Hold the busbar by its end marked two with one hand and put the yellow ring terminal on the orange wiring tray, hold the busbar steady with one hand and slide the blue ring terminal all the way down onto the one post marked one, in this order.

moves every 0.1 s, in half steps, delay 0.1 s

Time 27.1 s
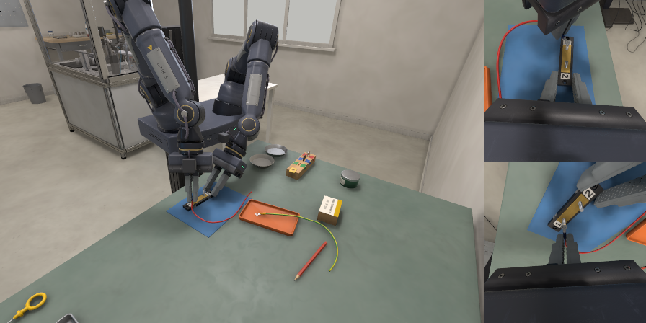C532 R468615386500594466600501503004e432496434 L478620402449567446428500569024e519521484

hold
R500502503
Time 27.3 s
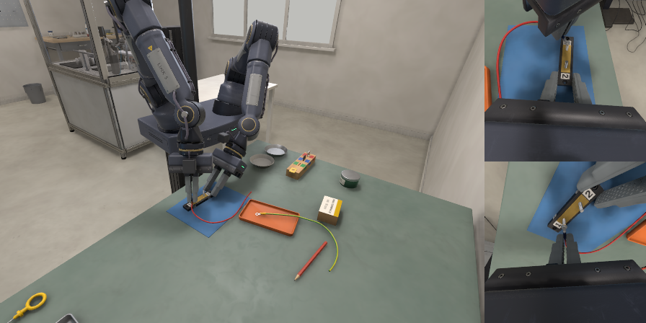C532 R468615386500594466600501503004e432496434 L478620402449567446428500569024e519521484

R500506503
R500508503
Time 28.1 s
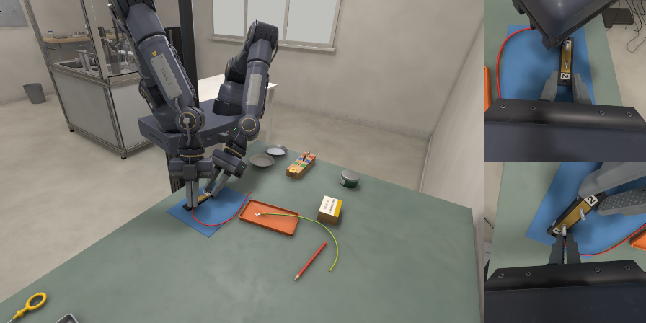C532 R468619386500594466600501503004e435498432 L478620402449567446428500569024e519521484

hold
R499500502498500499514
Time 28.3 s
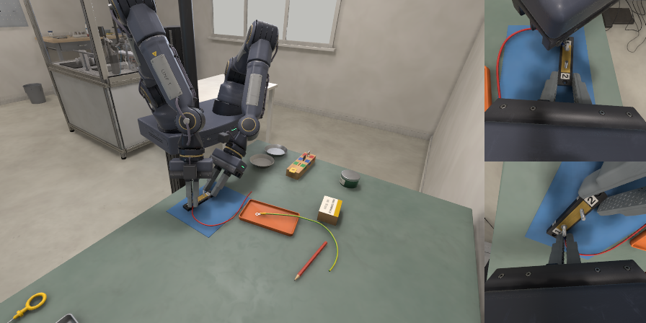C532 R468619386500594466600501503004e435498432 L478620402449567446428500569024e519521484

hold
R500500503500500500500
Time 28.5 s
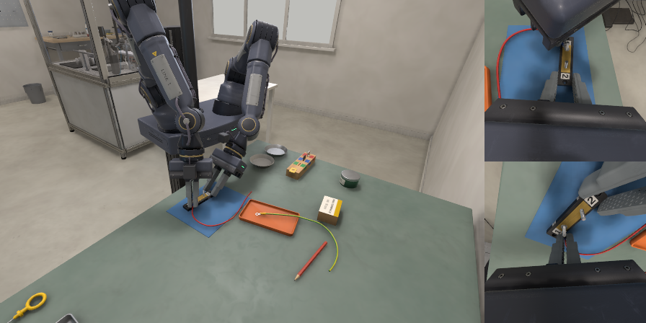C532 R468619386500594466600501503004e435498432 L478620402449567446428500569024e519521484

hold
hold
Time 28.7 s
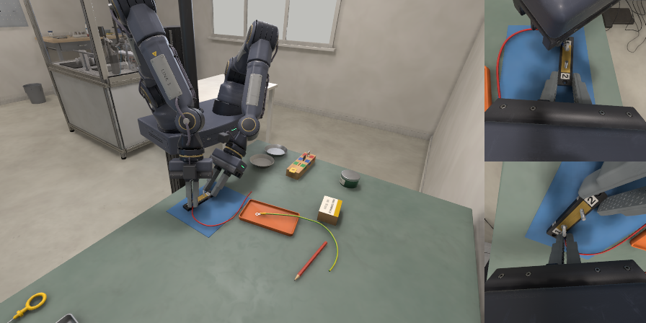C532 R468619386500594466600501503018e435498432 L478620402449567446428500569024e519521484

hold
R500492503
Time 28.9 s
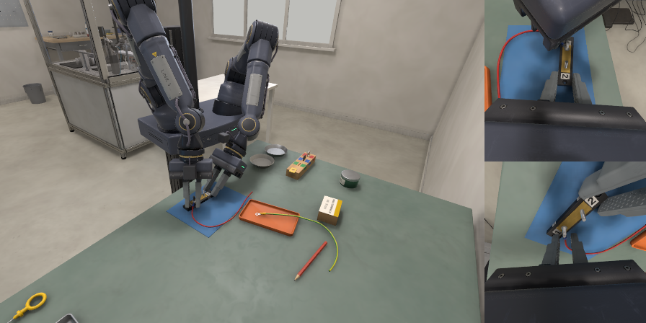C532 R468620386500594466600501503018e435498432 L478620402449567446428500569024e519521484

R500484503
R500474506
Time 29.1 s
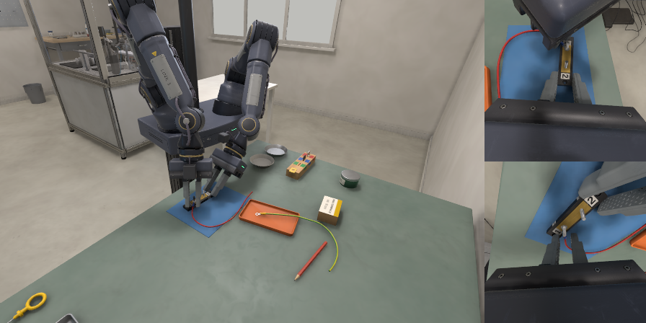C532 R468618386500594466600501503018e434497433 L478620402449567446428500569024e519521484

R499462507
R501462508
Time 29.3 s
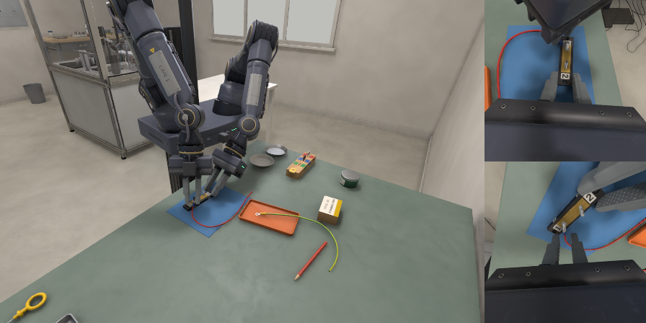C532 R468616386500594466600501503018e433496433 L478620402449567446428500569024e519521484

R501470508
R500480506
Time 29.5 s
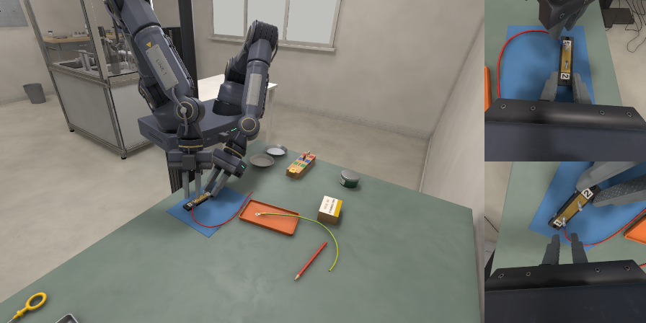C532 R468611387500594466600501503018e430494436 L478620402449567447428500569024e519521484

hold
hold
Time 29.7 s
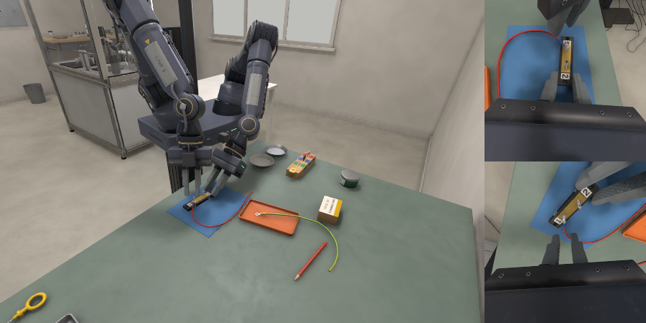C532 R468610387500594466600501503018e429494437 L478620402449567447428500569024e519521484

hold
R500498503500500500524 L500498503500500500518
hold
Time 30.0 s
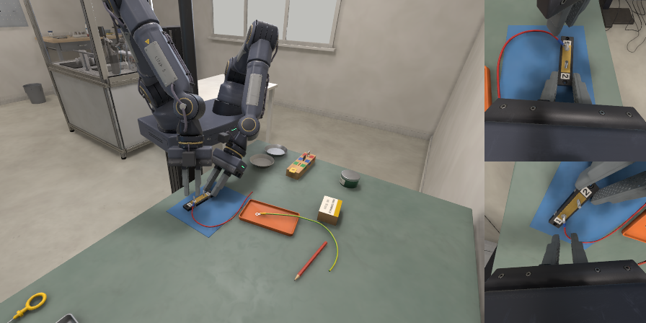C532 R468610387500594466600501503018e429494437 L478620402449567447428500569024e519521484

hold
hold
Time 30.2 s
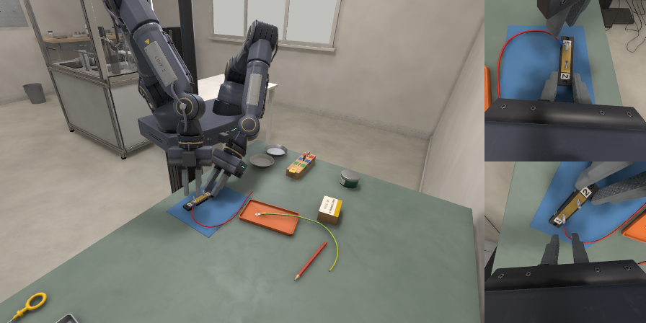C532 R468610387500594466600501503036e429494437 L478620402449567447428500569024e519521484

hold
hold
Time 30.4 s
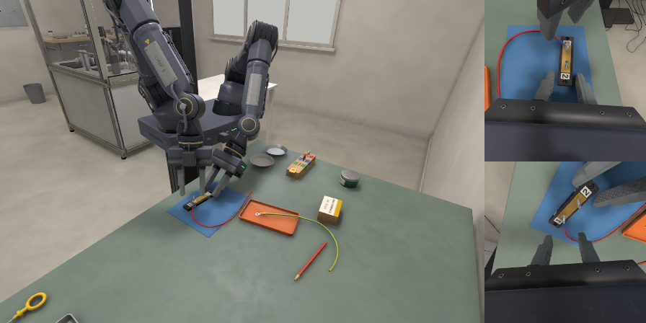C532 R468610387500594466600501503042e429494437 L478620402449567447428500569042e519521484

R500496503500502500500 L500494503
R502494504500506500500 L502488504
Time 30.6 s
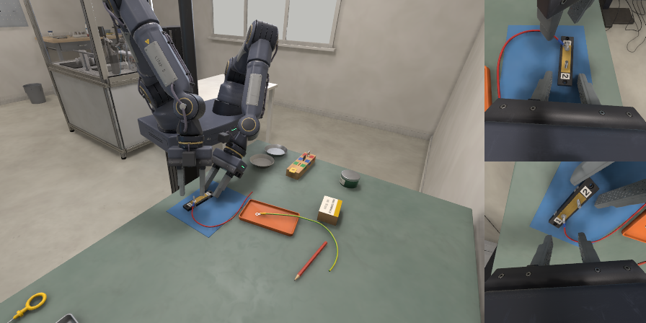C532 R468610387500594466600501503042e429494437 L478620402449567447428500569042e519521484

R502490507501512498500 L505478507
R505490512505520497500 L511466509
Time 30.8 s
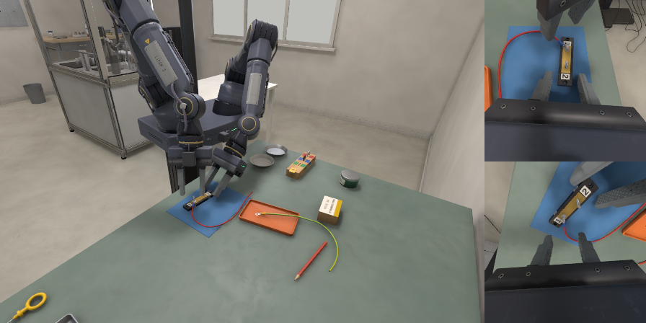C532 R469610388499594466600501500042e430493437 L478619402449567447428500569042e518519485

R510490516507528495500 L525460514
R513494522505532497500 L545466518
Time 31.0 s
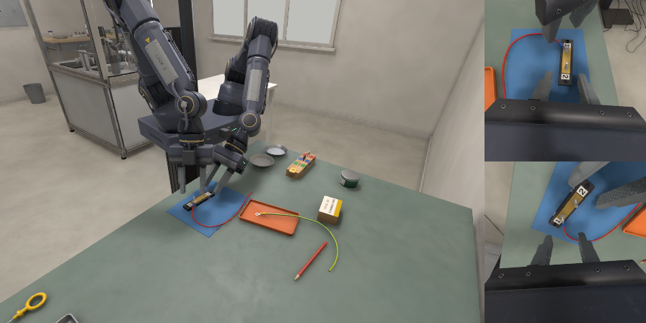C532 R469609389498595469600499491042e430493438 L479615403449567447428500569042e519516487

R516496527505534497500 L562472520
R519498533507534498500 L568476519
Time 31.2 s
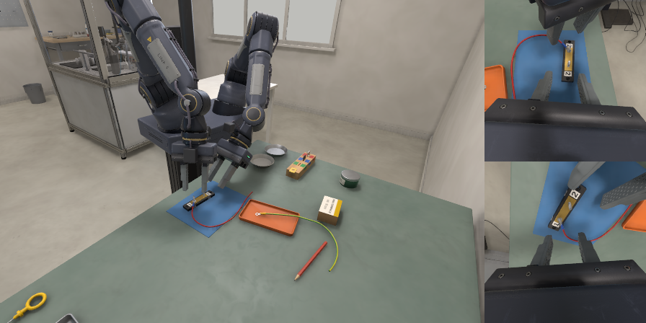C532 R471608391495596471598498479042e432493438 L485612405449567446428500569042e521513490

R521500534507534498500 L569478521
R521502534505534497500 L571480522
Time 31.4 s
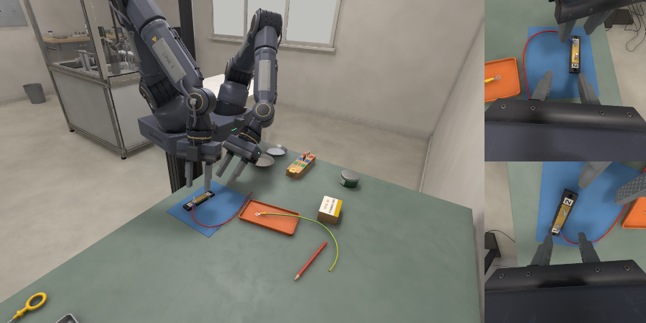C532 R473608394493596474594498466042e434493438 L493609407449567446428500569042e525512492

R519504533504532498500 L569480521
R518506531506534500500 L569480521
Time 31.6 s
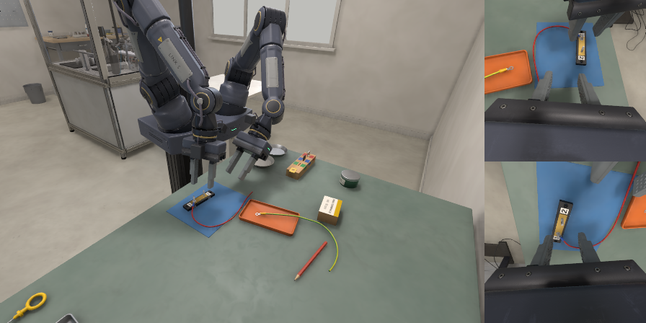C532 R475609397491597477591498458042e435493438 L498608408449567447428500569042e526511493

R515508526506532500500e519510490 L559482517
R510508519503530500500 L551484515
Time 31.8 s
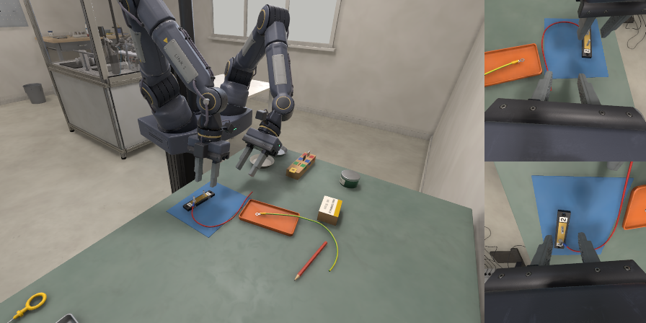C532 R477610401488597481583499444042e439494437 L508605411449567446428500569042e530509497

R507508514503524500500 L536488513
R504508511503516500500 L527490508
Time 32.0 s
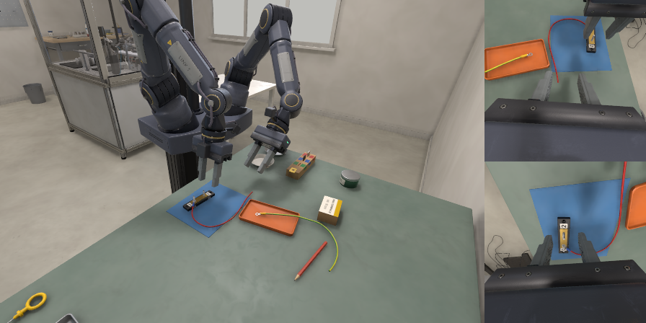C532 R478611402487598482578499437042e440495437 L511604412449567447428500569042e531509498

R502506507500508500500 L516494506
hold
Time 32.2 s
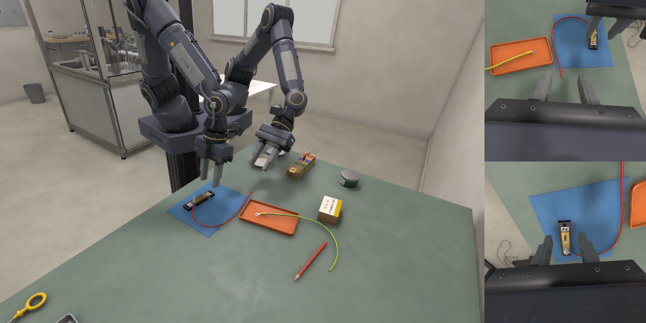C532 R478612403485598485573500432042e442495436 L515603412449567447428500569042e532509499

R500500503500500500500
hold
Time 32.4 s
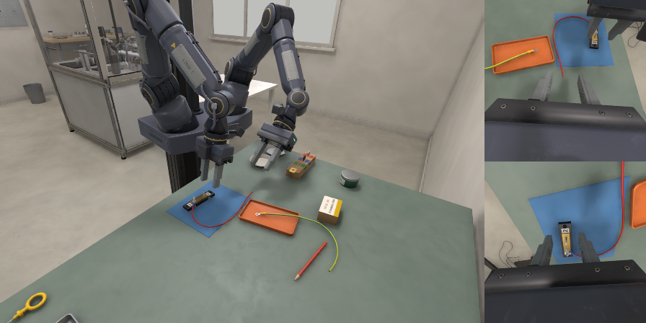C532 R479612403485598484573500431042e442495436 L516603413449567447428500569042e532509499

hold
hold
R499510502
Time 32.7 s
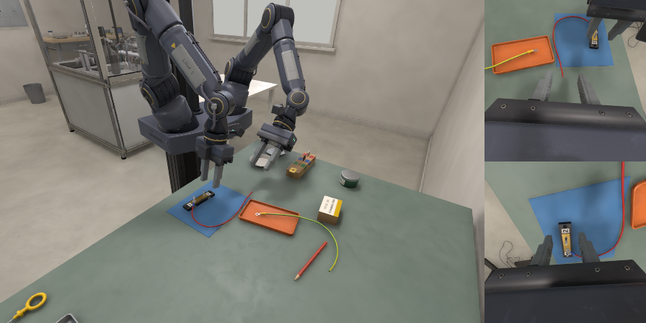C532 R479612403485598485573500431042e442496436 L515603413449567447428500569042e532509499

R499522502
R499530502
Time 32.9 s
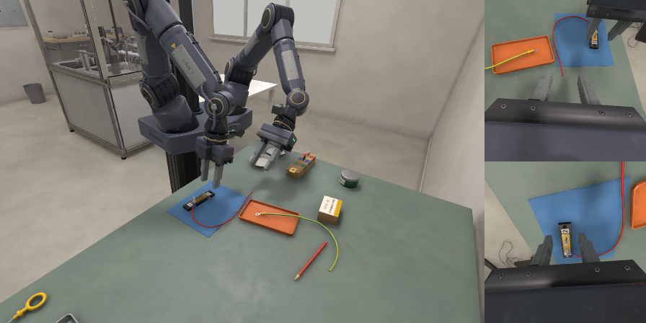C532 R479613403485598485573500431042e442496436 L515603413449567447428500569042e532509499

R497534500
R497530500
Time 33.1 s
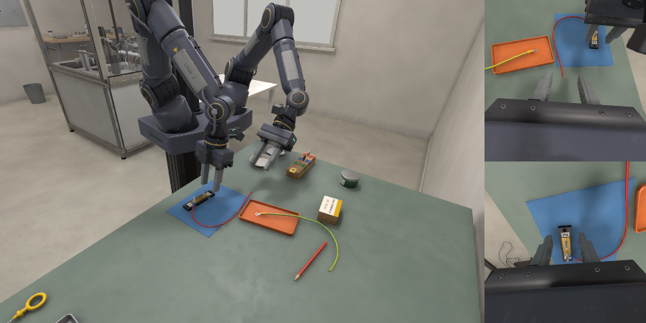C532 R478617403485598485573500431042e445498434 L515603413449567447428500569042e532509499

R499522502
hold
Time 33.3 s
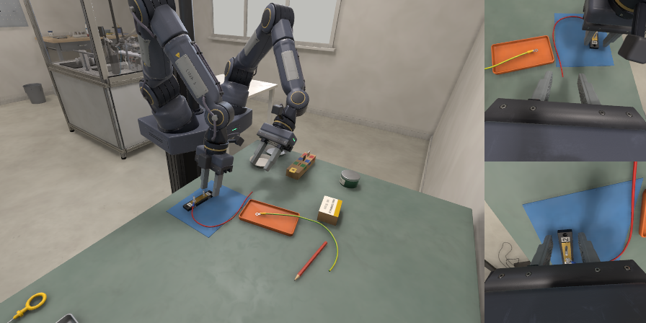C532 R478621403485598485573500431042e447500433 L515603412449567447428500569042e532509499

hold
hold
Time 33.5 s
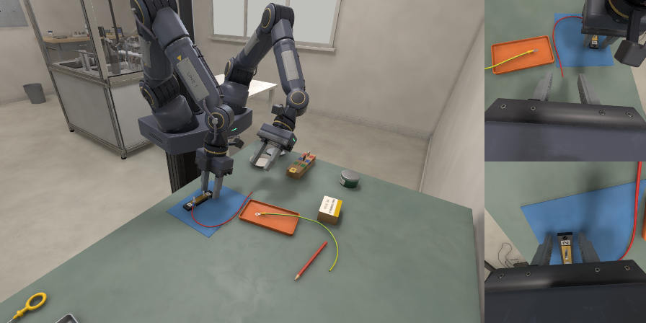C532 R478622403485598485573500431042e447500433 L515603412449567447428500569042e532509499

R500498503501500498460
R500500503501500498460
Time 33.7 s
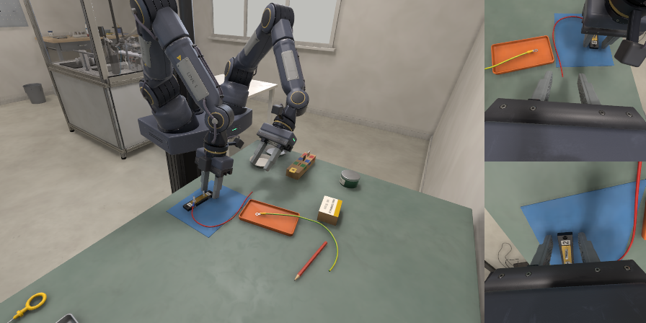C532 R478621403485598485573500431042e447500433 L515603413449567447428500569042e532509499

R500500500500500500460
R499498502500500500465
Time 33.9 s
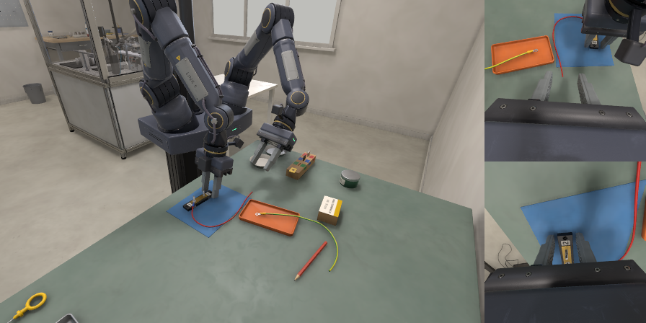C532 R478622403486598485573500431025e447500432 L515603413449567447428500569042e532509499

hold
hold
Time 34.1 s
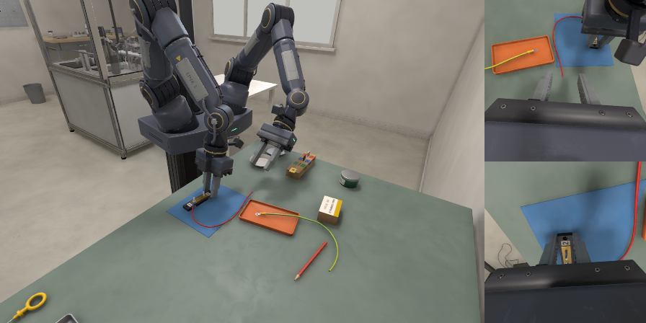C532 R478622403486598485573500431024e447500432 L515603412449567447428500569042e532509499

R494494500
R486488495498502499500
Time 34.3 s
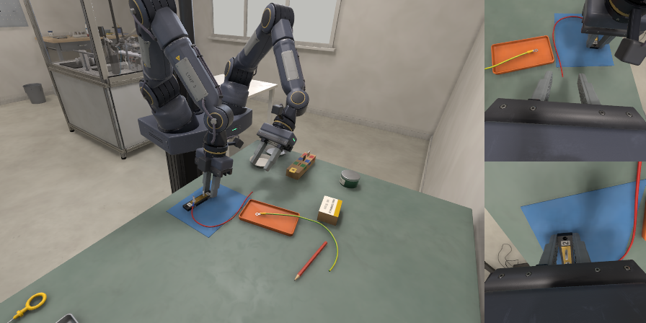C532 R478621402486598485573500431024e446500432 L515603412449567447428500569042e532509499

R471482485498508499500
R453478472499514502500
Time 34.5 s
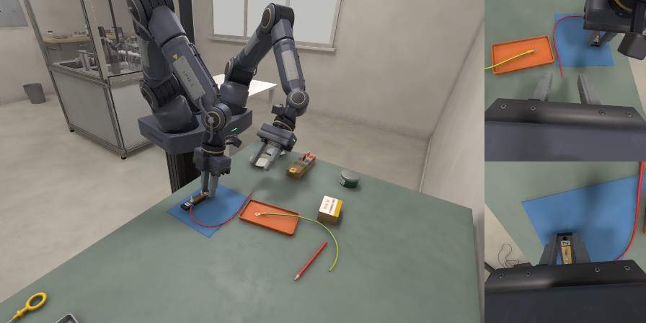C532 R475620401486598485571499430024e444498433 L515603413449567447428500569042e532509499

R446478458499520502500
R452478445500526500500
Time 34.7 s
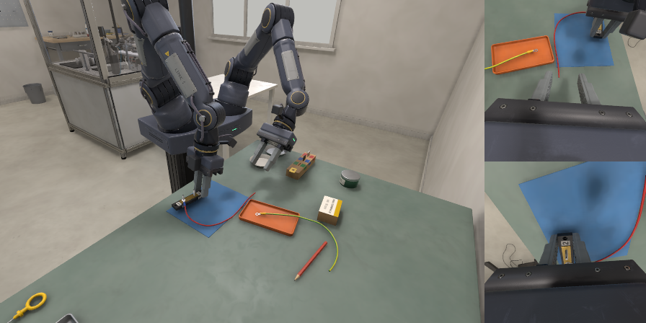C532 R469617396485598486566500425024e440498433 L515603413449567447428500569042e532509499

R463476433500530500500
R472476423500530500500
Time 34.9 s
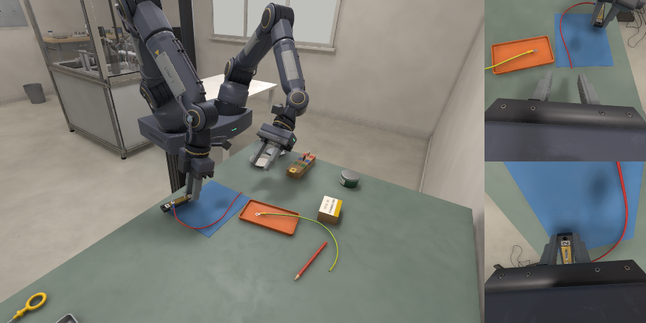C532 R466616391484598488559500420024e438498433 L515603413449567447428500569042e532509499

R484478417499530502500e495526469
R496480414499532502500e506534463
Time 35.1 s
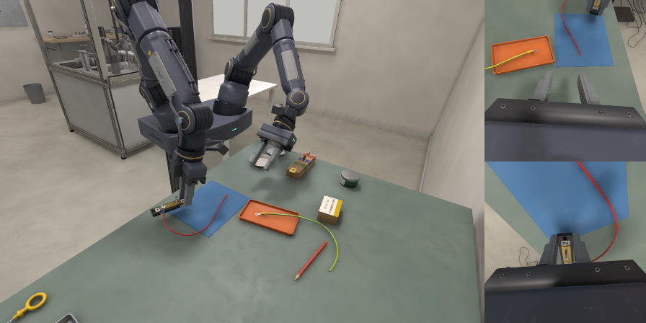C532 R463613383482598490550500413024e437499431 L515603412449567447428500569042e532509499

R510482410499534502500
R524486409498534499500
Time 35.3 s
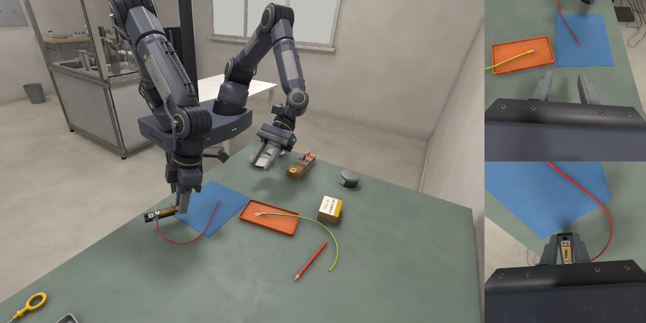C532 R463611370480598493536501407024e439505424 L515603412449567447428500569042e532509499

R540492415498534499500
R553498418497536500500
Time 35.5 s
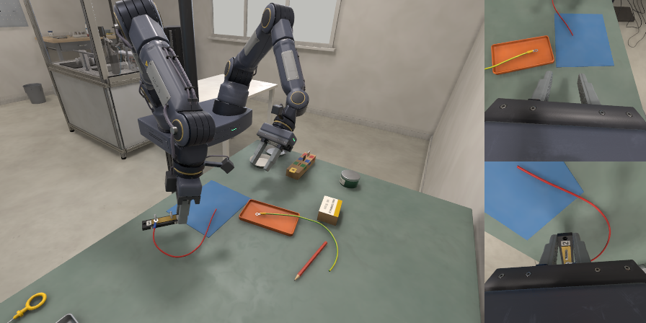C532 R466611363480598495527500404024e440508422 L515603412449567447428500569042e532509499

R568506434499538502500
R578512454497536500500
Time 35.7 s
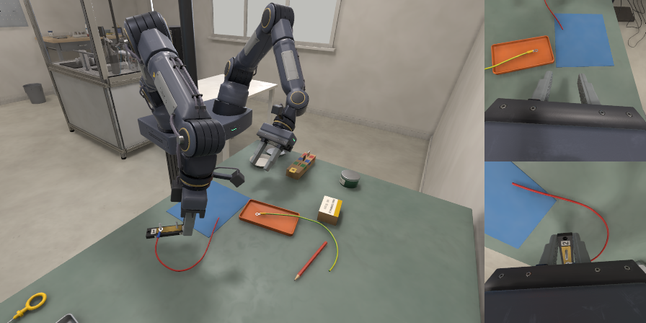C532 R472611355479598498513501401024e446516417 L515603412449567447428500569042e532509499

R582520476497534500500 L500498503
R579524497498530499500
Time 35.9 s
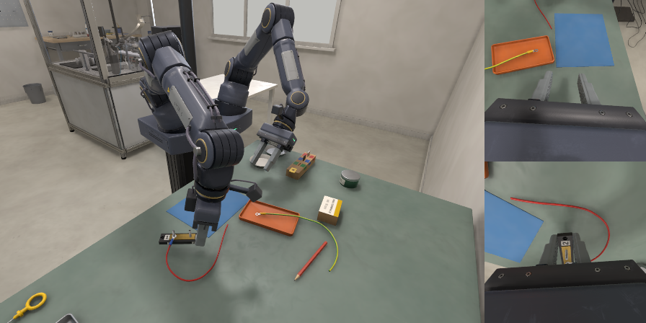C532 R480613350479598500500500400024e453525414 L515603412449567447428500569042e532509499

R573528513498524499500
R561526527498514499500
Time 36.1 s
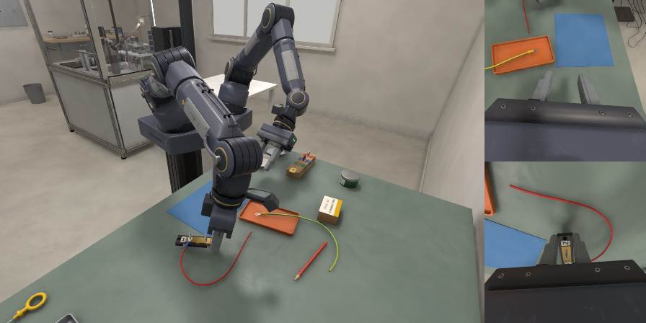C532 R491617351480598503487500401024e462536413 L515603412449567447428500569042e532508499

R547524528500506500500
R525520520
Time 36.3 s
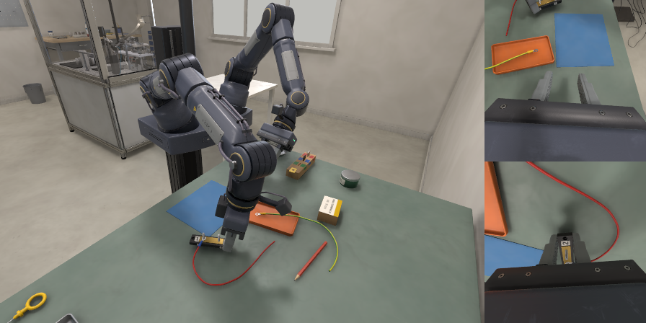C532 R495619353480598503485500401024e464537413 L515603412449567447428500569042e532508499

R511516512
hold
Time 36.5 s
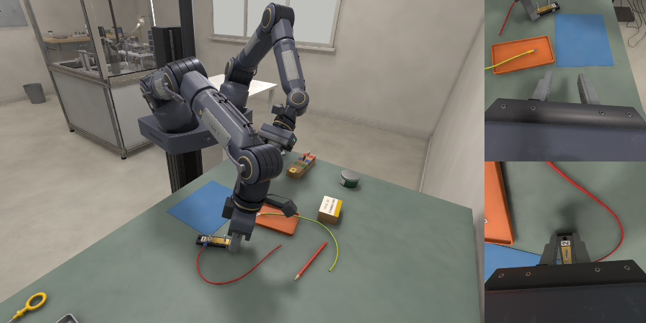C532 R497621354479598504484500401024e466539414 L515603412449567447428500569042e532508499

R500500503
hold
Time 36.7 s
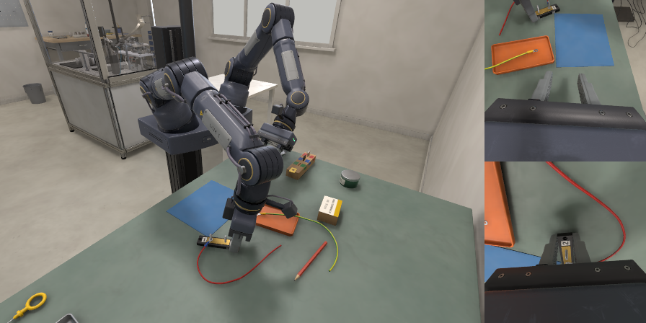C532 R498622355480598504485500401024e467539414 L515603412449567447428500569042e532509499

hold
hold
R499498502500502500518
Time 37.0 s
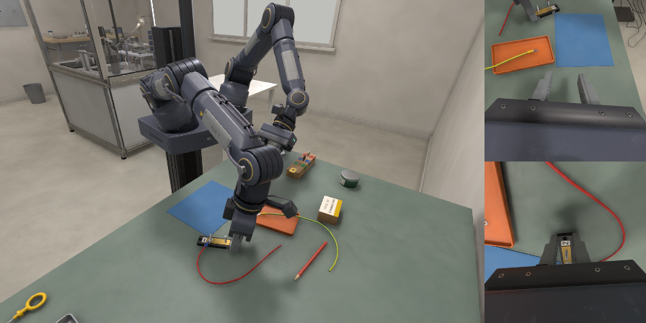C532 R498622355480598504485500401024e467539414 L515603412449567447428500569042e532509499

hold
R499498504
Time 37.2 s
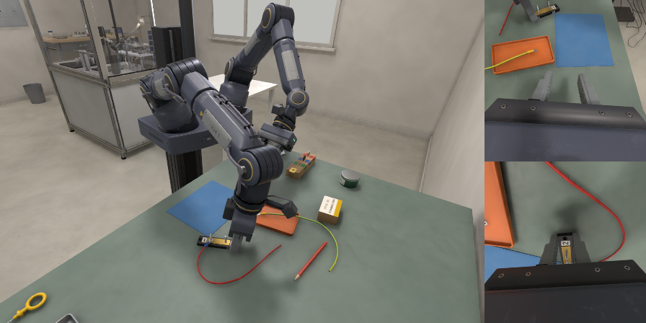C532 R498622354480598504484501401024e467540413 L515603412449567447428500569042e532509499

hold
hold
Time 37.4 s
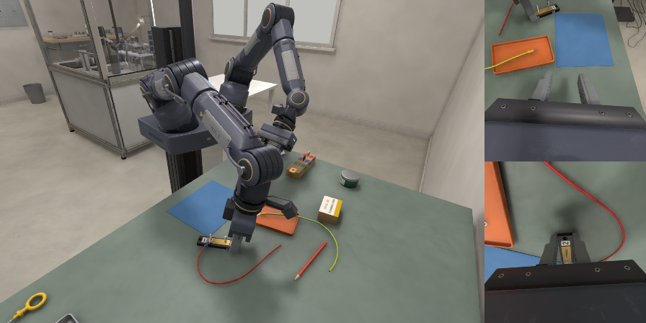C532 R498622354480598504484501401024e467540413 L515603412449567447428500569042e532509499

hold
R500490503
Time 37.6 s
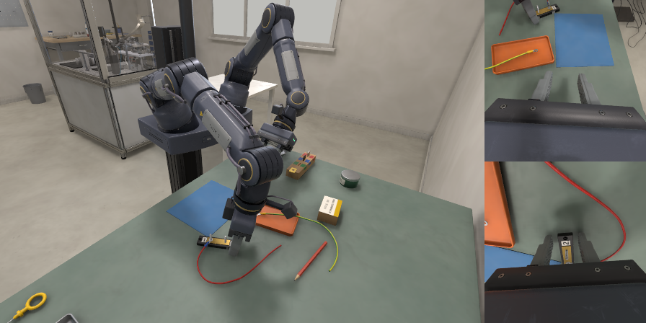C532 R498622355480598504484501401042e466539413 L515603412449567447428500569042e532509499

R502478501
R502456504
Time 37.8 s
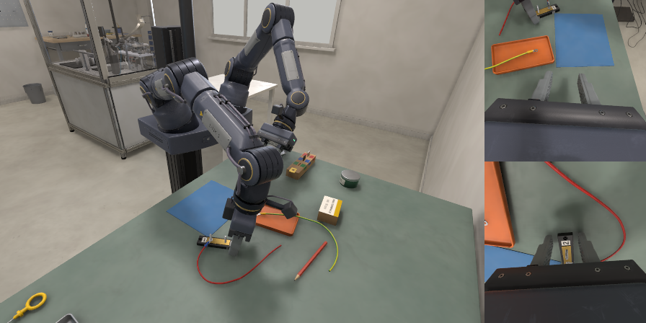C532 R498621355480598504484501401042e466539414 L515603412449567447428500569042e532509499

R499434510
R498416514
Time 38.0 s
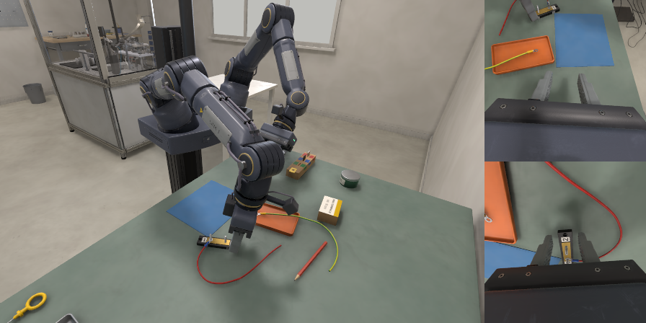C532 R498616355480598504484501401042e466535415 L515603412449567447428500569042e532509499

R497412521
R496424520
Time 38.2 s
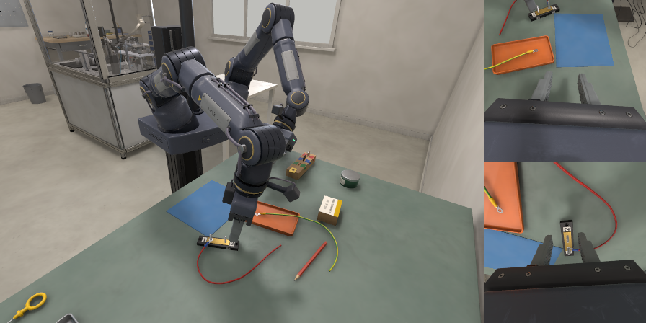C532 R498607356480598504484500401042e465529417 L515603412449567447428500569042e532509499

R497448516
R498472509
